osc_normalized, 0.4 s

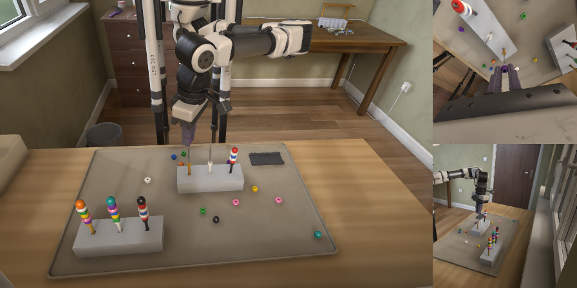R 662 -27 959, -4 -9 -100, 91 -43 0, 15. Base. Camera 1180 -34 1366, -76 12 -63, 11 99 5

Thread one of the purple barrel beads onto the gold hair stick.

[-0.002, -0.003, -0.063, 0.000, 0.000, 0.000, 1.00, 0.000, 0.000, 0.000]
